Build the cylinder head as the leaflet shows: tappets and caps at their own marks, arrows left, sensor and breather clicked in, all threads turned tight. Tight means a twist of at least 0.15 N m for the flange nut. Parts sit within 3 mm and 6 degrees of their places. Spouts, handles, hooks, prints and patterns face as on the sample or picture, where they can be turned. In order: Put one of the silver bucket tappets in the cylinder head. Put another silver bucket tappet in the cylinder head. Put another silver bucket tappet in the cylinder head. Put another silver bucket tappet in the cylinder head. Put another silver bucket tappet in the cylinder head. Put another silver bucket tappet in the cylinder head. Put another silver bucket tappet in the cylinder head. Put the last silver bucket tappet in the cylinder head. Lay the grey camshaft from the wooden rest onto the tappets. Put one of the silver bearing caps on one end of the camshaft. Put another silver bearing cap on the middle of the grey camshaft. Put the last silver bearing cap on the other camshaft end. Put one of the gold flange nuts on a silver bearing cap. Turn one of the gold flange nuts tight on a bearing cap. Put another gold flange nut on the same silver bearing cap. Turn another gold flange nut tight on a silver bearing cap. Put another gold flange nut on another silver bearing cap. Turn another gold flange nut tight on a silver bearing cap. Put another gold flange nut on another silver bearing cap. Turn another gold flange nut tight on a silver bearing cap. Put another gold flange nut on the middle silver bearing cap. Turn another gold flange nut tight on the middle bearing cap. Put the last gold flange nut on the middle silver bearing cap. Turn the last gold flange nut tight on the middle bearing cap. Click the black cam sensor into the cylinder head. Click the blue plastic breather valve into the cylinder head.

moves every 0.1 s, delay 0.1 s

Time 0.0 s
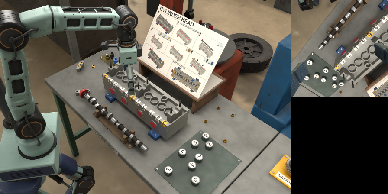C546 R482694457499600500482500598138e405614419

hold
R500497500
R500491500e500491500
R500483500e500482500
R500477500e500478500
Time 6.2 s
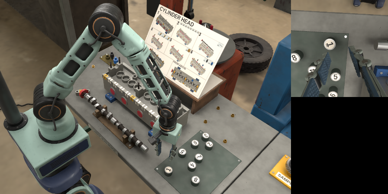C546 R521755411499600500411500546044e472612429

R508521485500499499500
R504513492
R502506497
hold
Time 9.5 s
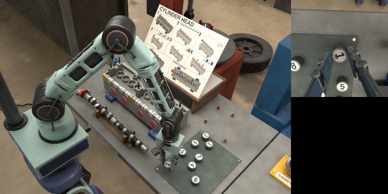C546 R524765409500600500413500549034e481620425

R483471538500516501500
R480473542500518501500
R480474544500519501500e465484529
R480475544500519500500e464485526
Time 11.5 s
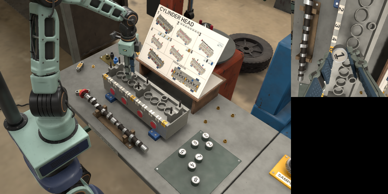C546 R479718502500600499533501594034e422601455

R480512544501519500500
R480513544501518500500
R480515543501518500500
R481517540501517500500
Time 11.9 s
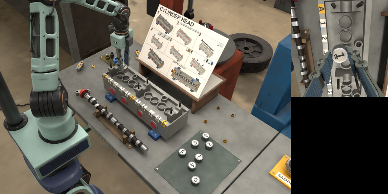C546 R470723521500600499558501582034e417608467

R486522531501514500500
R491525521501509500500
R495522510501505500500
R498515504
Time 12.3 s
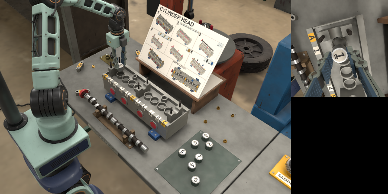C546 R465732533500600499571501570034e413617478

R500507501
hold
hold
hold
R500502499
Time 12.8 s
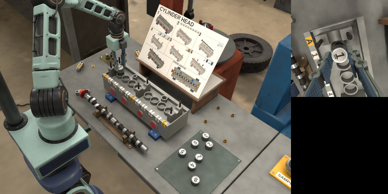C546 R465736534500600500572500569034e414619480

R500506500500499501500
R500508500
R500509500
R500509499
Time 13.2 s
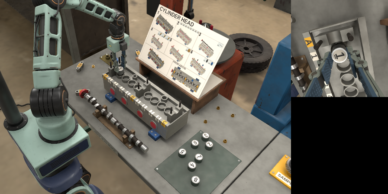C546 R465739534499600500572501570034e414620481

R500510500
R500510500
R500509500
R500506500
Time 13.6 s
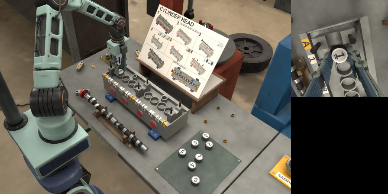C546 R464743534499600500572501570034e415621483

R500504500
hold
hold
R500501500500500500510
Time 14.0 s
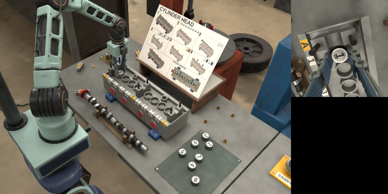C546 R464745534499600500572501570034e415622484

hold
hold
hold
R500498500
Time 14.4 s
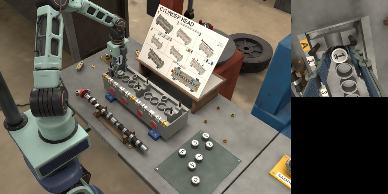C546 R464745534499600500572501570044e415622484

R501493500e496498498
R502485499500499500500
R504475496500497500500
R509467492500495500500
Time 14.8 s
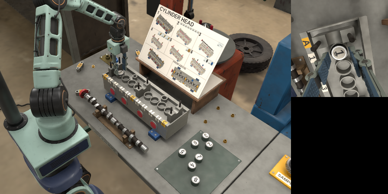C546 R465740533499600500571501571044e415621483

R519469483500492500500
R528475475500487500500
R535481469500484500500
R539484466499482500500
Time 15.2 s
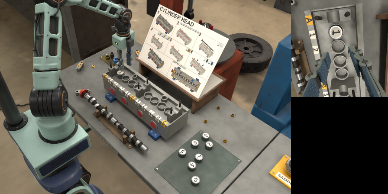C546 R472729527499600501562500579044e418614475

R540487465499481500500
R540490465500481500500
R540493465500481500500e521496489
R541497464499481499500
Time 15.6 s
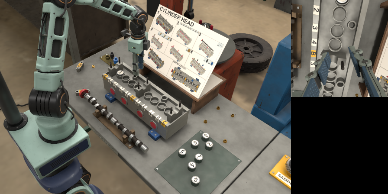C546 R492723510499600501534500594044e429609468

R540499465499481499500
R541500464500481500500
R541500464500481500500
R540500465500481500500
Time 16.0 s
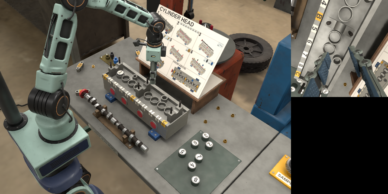C546 R510722495499600501506499600044e439609464

R539500465500481500500
R540500464500481499500
R541500464500481499500
R540500465500481499500e527510491
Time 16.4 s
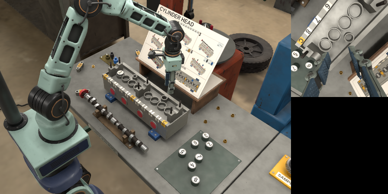C546 R525722482499600501481499598044e452611459

R541501464500481499500
R541502464500481500500
R538508466500482500500
R536516468500483499500
